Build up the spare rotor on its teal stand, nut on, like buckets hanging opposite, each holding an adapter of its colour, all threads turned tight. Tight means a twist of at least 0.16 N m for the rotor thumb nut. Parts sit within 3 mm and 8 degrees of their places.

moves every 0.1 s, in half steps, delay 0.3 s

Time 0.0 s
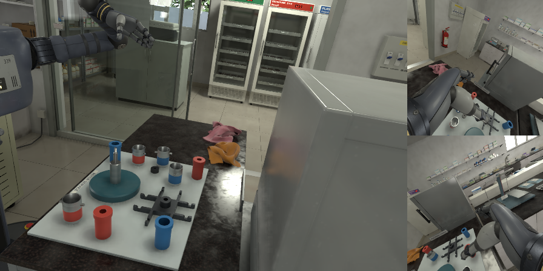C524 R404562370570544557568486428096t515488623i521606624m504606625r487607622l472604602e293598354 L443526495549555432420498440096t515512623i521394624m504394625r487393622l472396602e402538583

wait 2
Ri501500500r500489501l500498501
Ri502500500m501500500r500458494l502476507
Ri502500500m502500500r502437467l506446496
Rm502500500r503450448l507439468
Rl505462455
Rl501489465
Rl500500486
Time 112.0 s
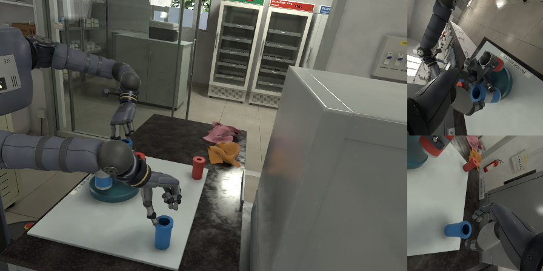C524 R489619391532593484554496584056t515511625i523583626m507582626r490541565l478539560e385576379 L443611468527596490523503597040t517481625i525425625m507426625r490457556l478458550e412573569

R500524502 L500484500t500502500i500497500m500497500
R500516502 L504470501t500503500i500496500m500496500
R500508500500500498500 L525466506500494500500t499508499i500492500m500492500r500502503l500502504
L553472511500488500500t499506500i499494500m500495500r500501503l500501503e509480492
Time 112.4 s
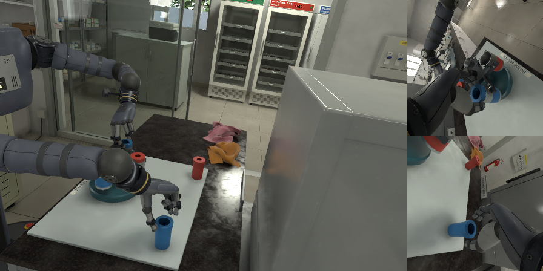C524 R489625391532594485554496584060t515510625i523584626m506585626r490541565l478539560e385578380 L443611468527596490523503597044t517484625i525424625m507424625r490457556l478458550e412573569

L582494515500482498500t499503500i499499500r500502506l501502505e510490486
L600516517500478498500t499499500l500501502e509500482
R500500500 L607528518500476498500r500500502l500500502
L607528520501474496500r500500502l500500502
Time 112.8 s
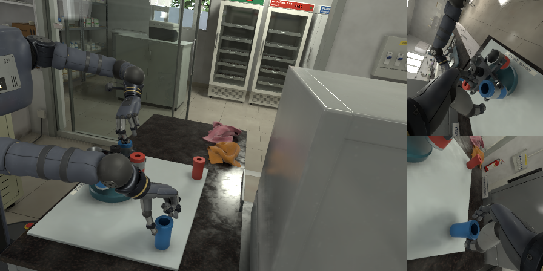C524 R489627391533593484554495584060t515509625i523584626m506585626r490541565l478539560e385579381 L449605469528596491519503598058t516490624i524416625m507417625r490458558l478459553e413570568

L605528519501472494500r500500502
L607528518499472494500
L607528518499474494500r500500502l501500502
L605528519501474494500
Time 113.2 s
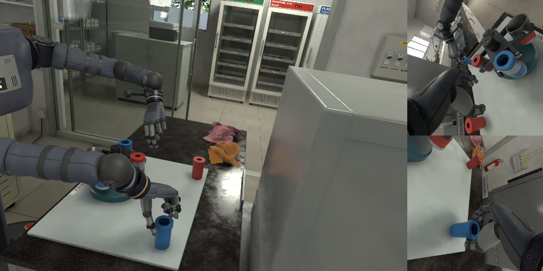C524 R489627391533593484554495584060t515509625i523584626m506585626r490541565l478539560e385579381 L472610473530595497501503600056t515489624i524418625m507417625r490459562l478460556e415570563

L594526517499478494500e516498449
L582520515499484494500r500501501l500501501
L561514512501490494500
L540508507499494496500
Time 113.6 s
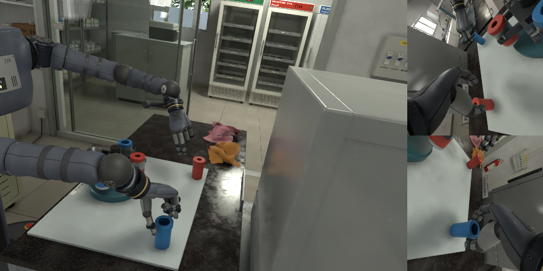C524 R489627391533593484554495584060t515509625i523584626m506585626r490541565l478539560e385579381 L496616478533594503481503598056t515489624i524418625m507417625r490459565l479460559e419572553

L521504503500496498500
hold
hold
hold
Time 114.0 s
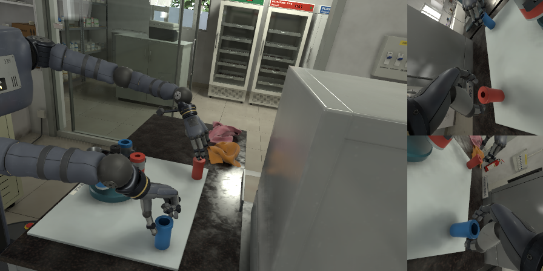C524 R489627391533593484554495584060t515509625i523584626m506585626r490541565l478539560e385580381 L510619481535594506472505596056t515489624i524418625m507417625r490460566l478461560e421572543

Rt500507500i500492500m500491500
Rt500511500i500489500m500488500
Rt500511500i500489500m500488500
Rt500511500i500488500m500488500
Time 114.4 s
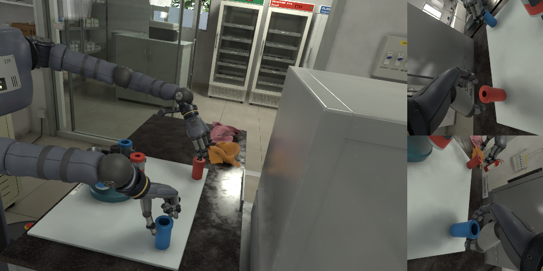C524 R489627391533593484554495584060t515510625i523584626m506585626r490541565l478539560e385579381 L511619480535593506471505596056t515489624i524418625m507417625r490460566l478461560e421572542

Rt501507498i500496499m500496498l501500499
Rt502525493i499490497m500490495r500500498l501500497
Rt504541485i498483494m500484492r500500497
Rt504543484i497479494m500481492l501500497
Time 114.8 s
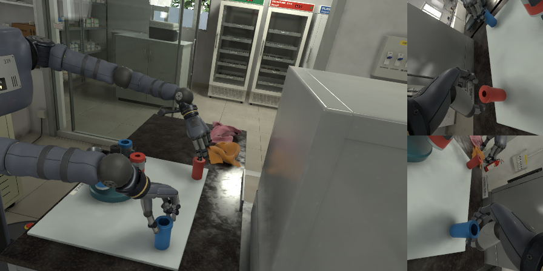C524 R489627391533593484554495584043t514516625i524573626m506573627r490541565l478539560e385579381 L511619481535593506471505596056t515489624i524418625m507417625r490460566l478461560e421572542

R498492500t505543484i497476493m500478492r500500497l501500497
R498478500t505542484r500500497
R496460503500498500500m499478492l500500498
R491444508500496500500r500500497l500500498
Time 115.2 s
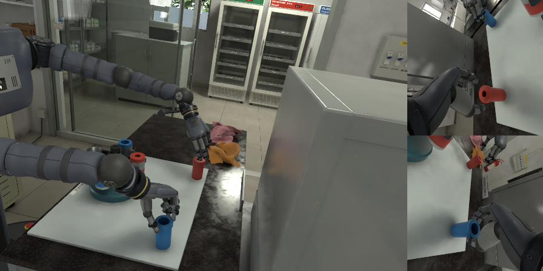C524 R489627391533593484554495584040t515519624i524575625m506574625r490541563l479539556e385580381 L511619480535593506471505596056t515489624i524418625m507417625r490460566l478461560e421572542

R473438519500492500500
R447440537500488502500r500501497l500501498e465496449
R427446551500484502500e456498443
R418450556500482502500
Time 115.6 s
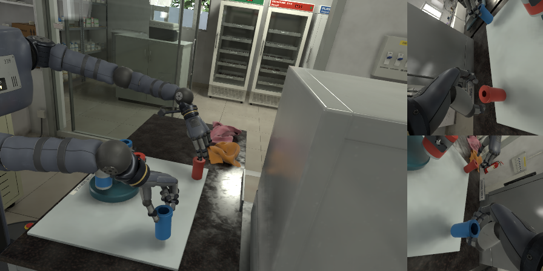C524 R487618392533593485552495585040t515519624i524574625m505574625r490540559l479539554e384577378 L511620481535593506471505596056t515489624i524418625m507417625r490460566l478461560e421572542

R417452561500480502500r499501499l500501499
R419452560502478502500
R419452560502478502500
R419452560500480500500
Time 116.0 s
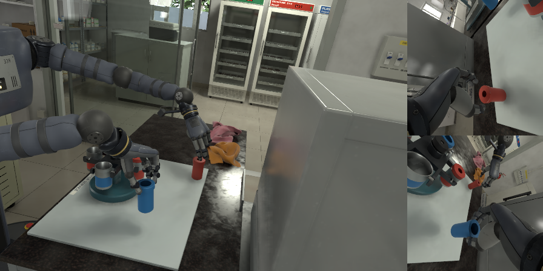C524 R472606404534593489541496591040t515519624i524574625m505574625r490541557l479540552e375577366 L510619480535593506471505596056t515489624i524418625m507417625r490460566l478461560e421572542

R419452560500480500500
R421452558502480502500e487484484
R428462555502484502500
R437478547500488500500
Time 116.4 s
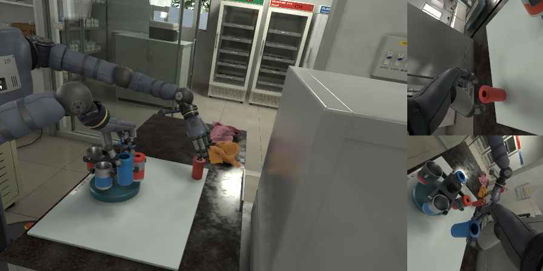C524 R454595417536593494526496596040t515519624i524574625m505574625r490542556l478541551e369576360 L511619480535593506471505596056t515489624i524418625m507417625r490460566l478461560e421572542

R453498534500490500500
R475516518
R491520508502496502500
R498512502 L500500500
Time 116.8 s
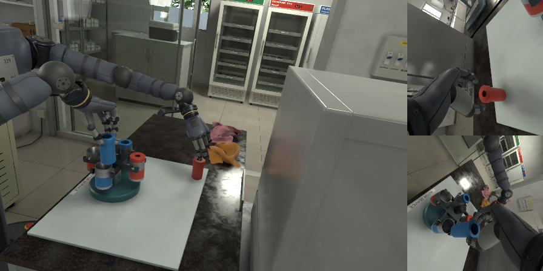C524 R439589428536593498515496599040t515519624i524574625m505574625r490542556l478541551e366574357 L510619481535593506471505596056t515489624i524418625m507417625r490460566l478461560e421572542

hold
hold
hold
hold
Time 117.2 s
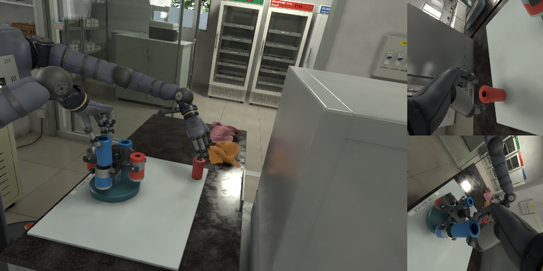C524 R437592430536593500513495599040t515519624i524574625m505574625r490542556l478541551e365576357 L511620480535593506471505596056t515489624i524418625m507417625r490460566l478461560e421572542

R500502500499502504500
R500506502499502508500
R500512502
R500520500501500504500
R500528498
R500536500500500500500
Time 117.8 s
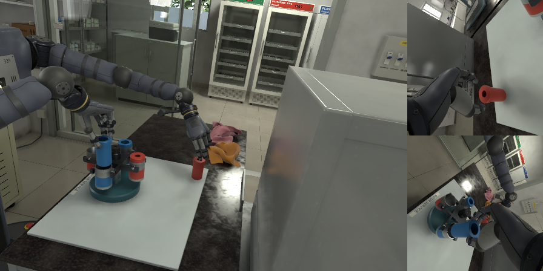C524 R436593430533594499514496599040t515519624i524574625m505574625r490542556l478541551e366576357 L510619480535593506471505596056t515489624i524418625m507417625r490460566l478461560e421572542

R500542500
R498544500
R500544500
R500540500
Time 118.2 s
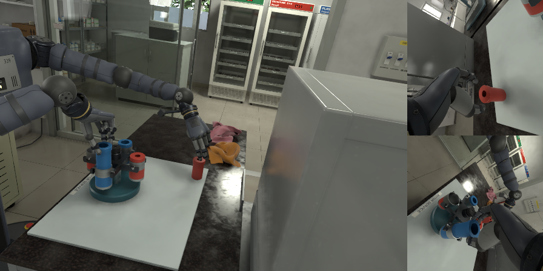C524 R437599430531595499514496599040t515519624i524574625m505574625r490542556l478541551e365579358 L510619481535593506471505596056t515489624i524418625m507417625r490460566l478461560e421572542

R500532500
R500522500
R500510500
R500502500
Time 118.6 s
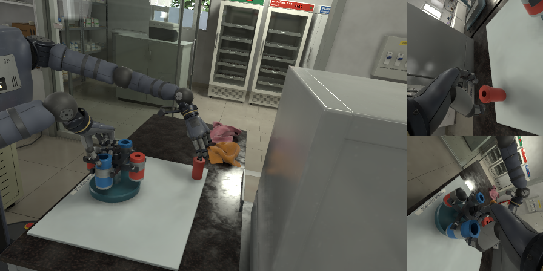C524 R437609430531595500514496599040t515519624i524574625m505574625r490542556l478541551e362583358 L511619481535593506471505596056t515489624i524418625m507417625r490460566l478461560e421572542

hold
hold
Rt502523494i498487497m500489497 L500510500t500502500i500497500m500498500
Rt501500500i500499500m500499500 L500520500
Rt500499500i500501500m500501500 L500528500
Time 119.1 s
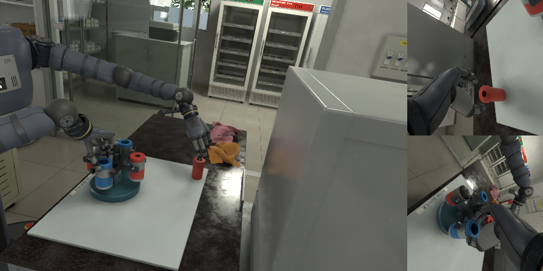C524 R437612430531595499514496599040t515519624i524574625m505574625r490542556l478541551e362585358 L511619481535593506471505596056t515489624i524418625m507417625r490460566l478461560e421572542

R500496500t500498500i500503500m500503500 L500530500
R500482500t500498500i500504500m500504500 L498526500
R499466496500502500500t500493500i500508500m500508500r500499502l500499502 L498516500
R491454473504512499500t500494500l501498503 L500506500
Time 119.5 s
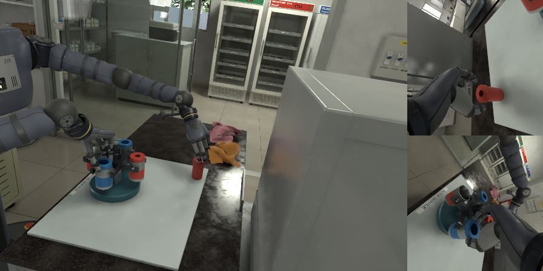C524 R437612430531595499514496599044t515516624i524575625m505574625r490542556l478541551e362585358 L511623481535593506471504596060t515491624i524415625m507416625r490460566l478461560e421574541

R484448444508524499500t500497500i500503500m501503500r500499506l500499505 L500502500
R477458415512536498500r500499504l500499503e428474447
R472474395514546498500t500501500i499499500e401474440
R469480388516550497500r500500502l501500502
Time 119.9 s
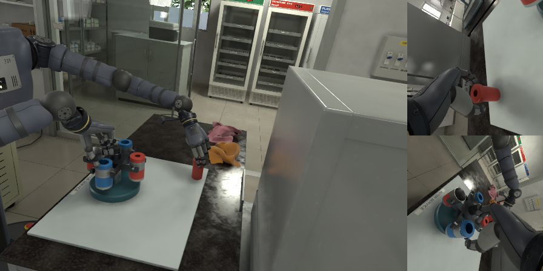C524 R436605428532595499518495598057t515511624i524583625m505582625r490541558l478540553e361582356 L511627481535593506471505596060t515491624i524415625m507415625r490460566l478461560e421576540

R471480389516548497500r500500502
R475480399514542498500r500500502
R477484411510534498500r500500502l500500502
R483488434506522499500r500500502
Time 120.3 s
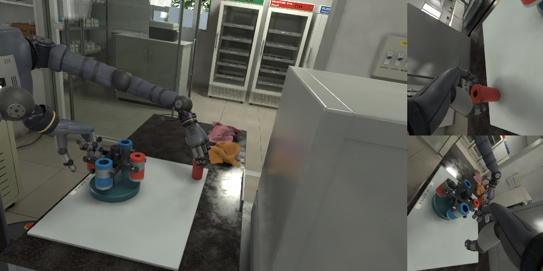C524 R430598406533594498548484586057t515511624i524583625m506582625r490540562l478539556e341576344 L510627480535593506472505596060t515491624i524415625m507415625r490460566l478461560e421576540

R489492457504512499500r500500502
R496496478502506500500
hold
R500500500
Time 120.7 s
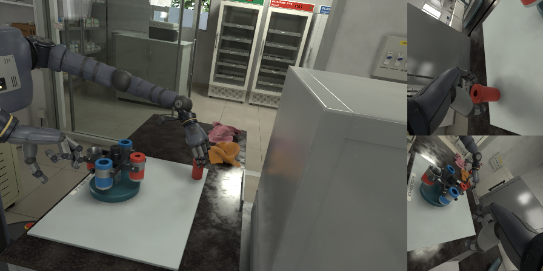C524 R425594386534594498568477569057t515511624i523582625m506582625r490540565l478539559e323569339 L510627481535593506471505596060t515491624i524415625m507415625r490460566l478461560e421576540

hold
Lt500495500i500504500m500504500
Lt500487500i500512500m500512500
Li500512500m500512500
Lt500489500i500512500m500512500
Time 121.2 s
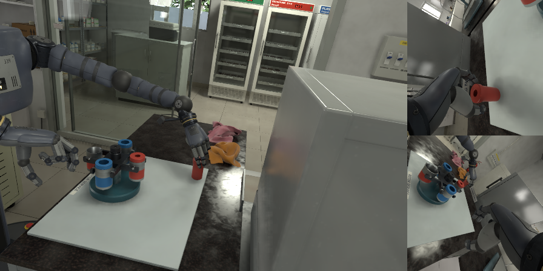C524 R425594383534594498570476567057t515511624i523582625m506582625r490540566l478539559e320568339 L511627481535593506471505596060t515491624i524415625m507415625r490460566l478461560e421576540

Lt501494499i500503499m500503499
L500500500t502476494i499509498m499509496r500500498l501499498
Lt504460486i498516495m499516493r500500497
Lt504458484i498520494m499520492r500500497l501499497
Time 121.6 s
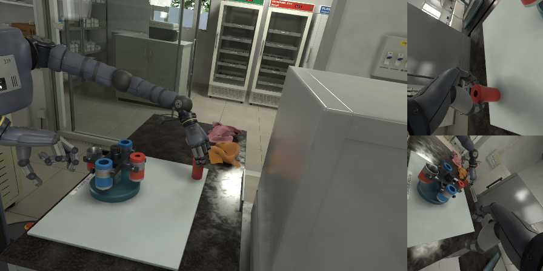C524 R425594383534594498570476567057t515511624i523582625m506582625r490540566l478539559e321568339 L511627481535593506471505596043t515483625i524425626m507425626r490460566l478461560e421576540

L500496500t504458484i497524494m499523492r500500497
L500486500r500500497l500500498
L498470500r500500497l500500498
L494450499500504500500t505458483r500500497l500500498
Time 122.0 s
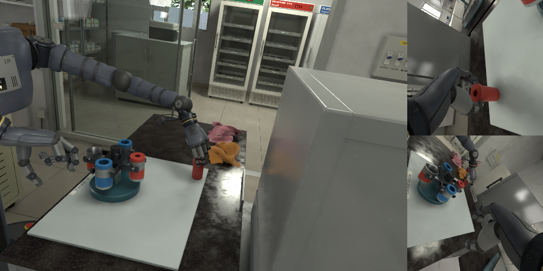C524 R425594383534594498570476567057t515511624i523582625m506582625r490540566l478539559e321568339 L511627481535593506471504596040t515480624i524424625m506425625r490460564l479460557e421576540

L485436494500508500500
L461432488500512502500r500499497l500499498
L438434482500516502500e494474550
L419442475500520502500e491480552
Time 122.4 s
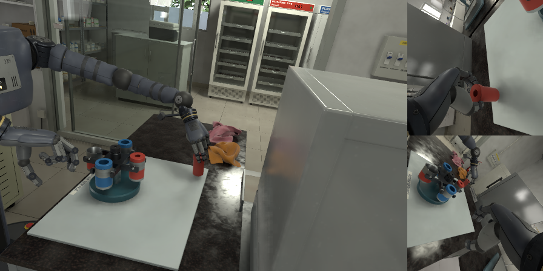C524 R425594383534594498570476567057t515511624i523582625m506582625r490540566l478539559e321568339 L510621480536593506473504596040t515481624i523425625m505426625r490460560l479460555e421573542

L406452473501524504500t504458483m501521492r500499499l500499498e490486546
L404458472499526504500e489490540
L404458470499526504500e491488532
L404458470500528502500t503458483r499499499e494488523
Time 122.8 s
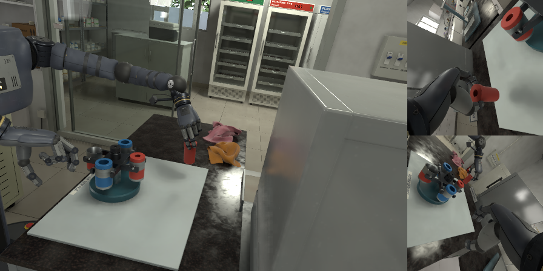C524 R425594383534594498570476567057t515511624i523582625m506582625r490540566l478539559e321568339 L498607476535593502484504599040t515480624i523425625m505426625r490459557l478459553e420568551

L402458470500530502500e495492517
L402458470498530502500e496490513
L404458470498530502500e499488506
L404458470498530502500e502488500
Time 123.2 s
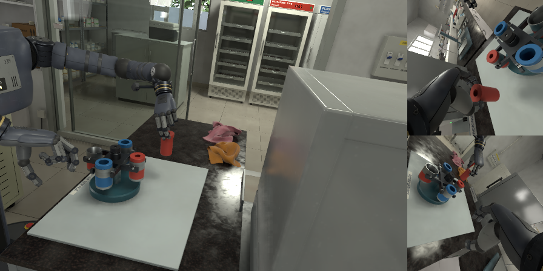C524 R425594383534594498570476567057t515511624i523582625m506582625r490540566l478539559e321568339 L476598470534594495504504600040t515481624i524425625m506426625r490458557l478458551e418566559

L402460470500528500500e502488500
L402462470500528498500e503486495
L402468470498526500500
L404482470498524500500
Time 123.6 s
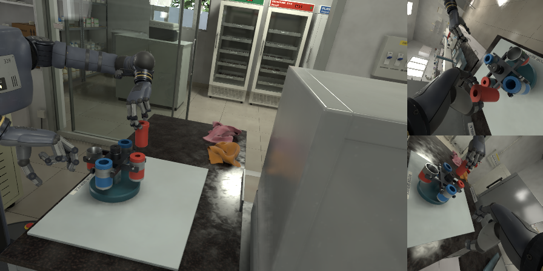C524 R425594384534594498570476567057t515511624i523582625m506582625r490540566l478539559e321568339 L455589463531594487526504596040t514481624i524426625m506426625r490458556l478458551e418563561

L408498471498522498500
L429522478498516498500t506457483r500499499
L453540486500512500500
L475544494500510500500
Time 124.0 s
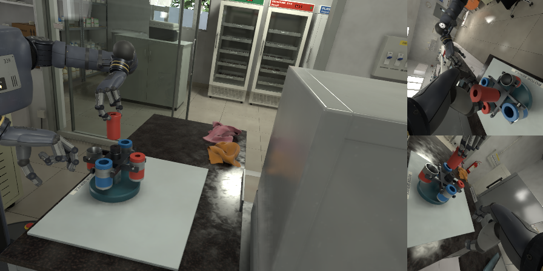C524 R425594384534594498570476567057t515511624i523582625m506582625r490540566l478539559e321568339 L433582456529594481545504589040t514481624i524426625m506426625r490458556l478458551e418561559

L489534498
L498518500500502500500
hold
L500500500
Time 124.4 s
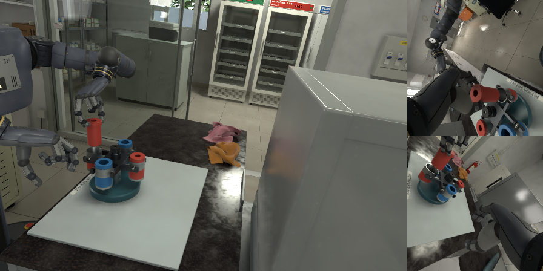C524 R425594383534594498570476567057t515511624i523582625m506582625r490540566l478539559e321568339 L421589452528593477554504584040t515481624i524426625m506426625r490457556l478458551e418566558

hold
L500500500
L500502502501500506500
L500506502503502508500
L502512502503502506500e501500496
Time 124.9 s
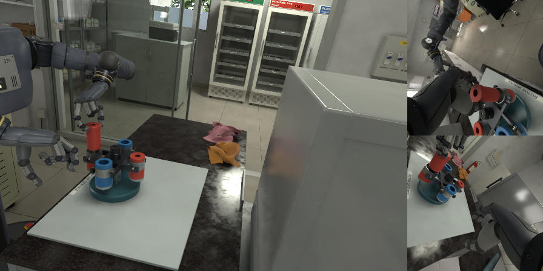C524 R425594383534594498570476567057t515511624i523582625m506582625r490540566l478539559e321568339 L421592452528593477555504584040t515481624i524426625m506426625r490457556l478458551e418567558

L502520500502500502500e500502500
L500528500e497510505
L498536500e495516507
L498544502
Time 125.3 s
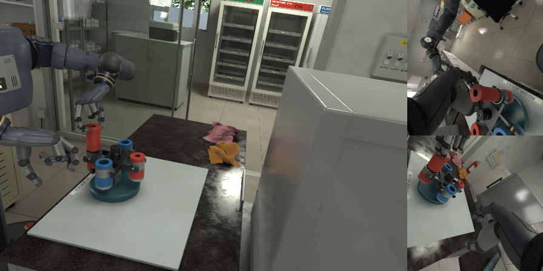C524 R425594383534594498570476567057t515511624i523582625m506582625r490540566l478539559e321568339 L421594452524595478555505583040t515481624i524426625m506426625r490457556l478458551e418568557

L500562500
L504550497
L500540498
L498528498
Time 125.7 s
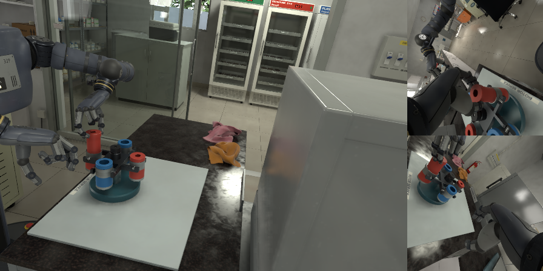C524 R424593384534594498570476567057t515511624i523582625m506582625r490540566l478539559e321568339 L421601453524595479555505583040t515481624i524426625m506426625r490457556l478458551e417571558

L498520498
L500510500
hold
hold
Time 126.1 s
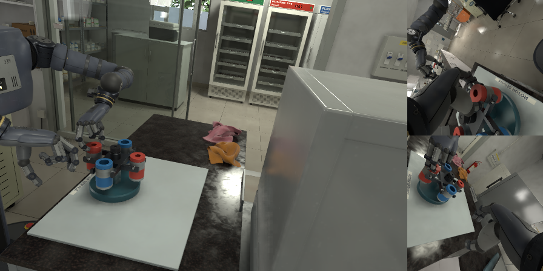C524 R425593384534594498570476567057t515511624i523582625m506582625r490540566l478539559e321568339 L421610452524595479555504583040t514481624i524426625m506426625r490457556l478458551e416575558

Lt503466490i498517496m499516495
Lt501488498i499506499m500506499
Lt500501500i500499500m500499500
Lt500502500i500498500m501498500
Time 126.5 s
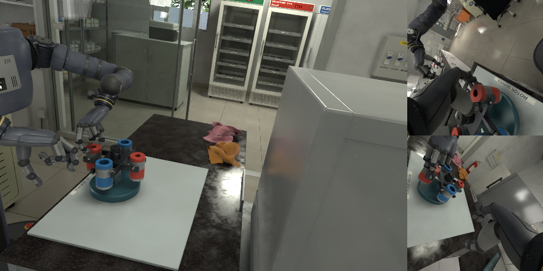C524 R425594383534594498570476567057t515511624i523582625m506582625r490540566l478539559e321568339 L421612452524595479555505583040t514481624i524426625m506426625r490457556l478458551e416576559

Lt500503500i500497500m500497500
Lt500503500i500496500m500496500
Lt501508500i500492500m500492500r500502504l501502504
Lt501505500i500494500m500494500r500501503l500501503
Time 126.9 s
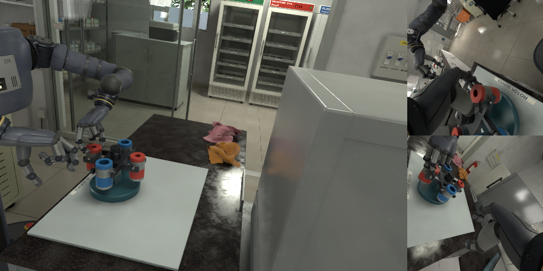C524 R425594383534594498570476567057t515511624i523582625m506582625r490540566l478539559e321568339 L421612452524595479555505583044t514484624i524424625m506424625r490457556l478458551e416576559

Li500498500m500498500r500502506l501502506
Lt500499500l500501503
L500498500l500500503
L500484500r500500502l500500502
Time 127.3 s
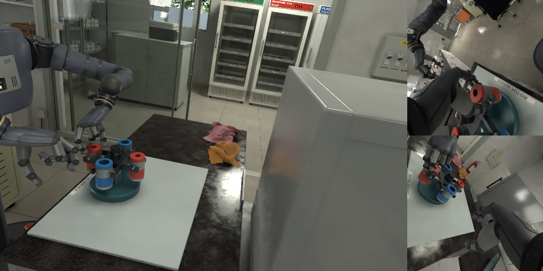C524 R425594383534594498570476567057t515511624i523582625m506582625r490540566l478539559e321568339 L421612452524595479555505583058t515490624i524417625m506417625r490459559l478460553e416576559

L501466504r500500502
L510450521498496500500r500500502l501500502
L524442545498492502500r500500502
L537450573496488503500r500500502l501500501
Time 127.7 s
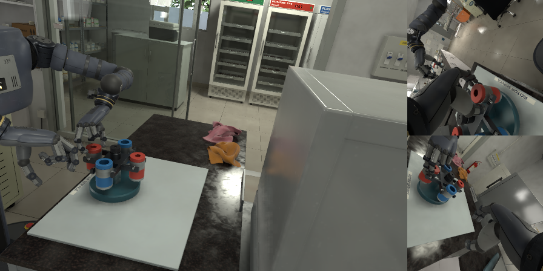C524 R425594383534594498570476567057t515511624i523582625m506582625r490540566l478539559e321568339 L421610452524595479555504583056t515489624i524417625m506418625r490460563l478460557e416576558

L546460592496486503500e464476577
L551466599497484505500e458478576
L553466598497484505500e455480570
L551468599497484505500
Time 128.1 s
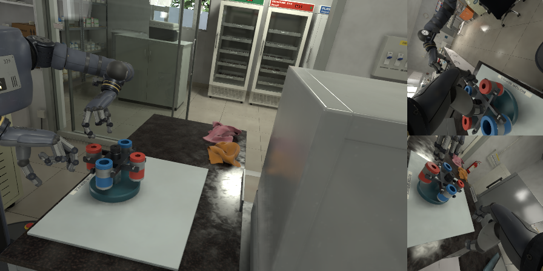C524 R425594383534594498570476567057t515511624i523582625m506582625r490540566l478539559e321568339 L426599461525595478550507586056t515489624i524417625m506418625r490460565l479461559e414571567

L551468597497484505500
L546470590496486503500
L539474577498488502500
L530482556500492502500
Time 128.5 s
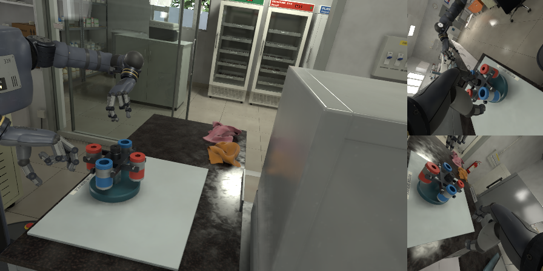C524 R425594383534594498570476567057t515511624i523582625m506582625r490540566l478539559e321568339 L437591484524595478539511591056t515489624i524417625m506418625r490460566l479461559e404566583

L520488537
L511494518500498500500
hold
hold
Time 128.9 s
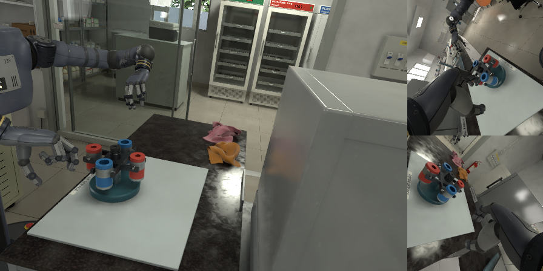C524 R425593384534594498570476567057t515511624i523582625m506582625r490540566l478539559e321568339 L446586501524595479531514594056t515489624i524417625m506418625r490460566l479461559e397564591

hold
hold
hold
hold
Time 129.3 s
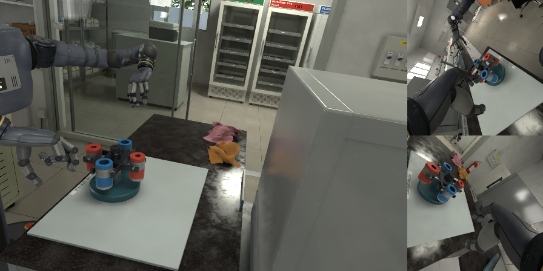C524 R425594383534594498570476567057t515511624i523582625m506582625r490540566l478539559e321568339 L448585503524595479530514594056t515489624i524417625m506418625r490460566l479461559e396564591

hold
hold
hold
hold
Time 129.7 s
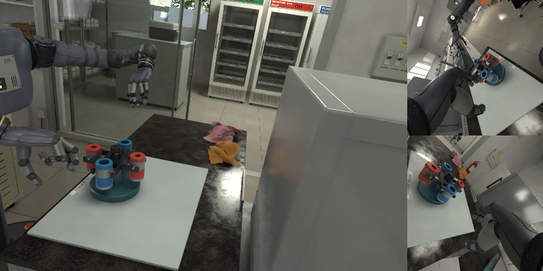C524 R425594383534594498570476567057t515511624i523582625m506582625r490540566l478539559e321568339 L448585503524595479530514594056t515489624i524417625m506418625r490460566l479461559e396564591

hold
hold
hold
hold
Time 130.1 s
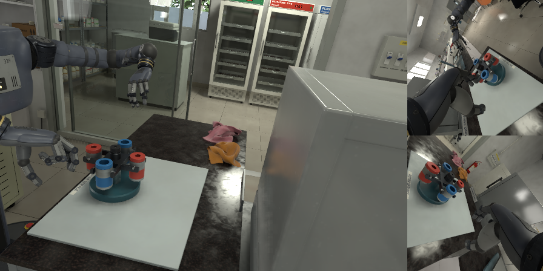C524 R425594383534594498570476567057t515511624i523582625m506582625r490540566l478539559e321568339 L448585503524595479530514594056t515489624i524417625m506418625r490460566l479461559e396564591

done
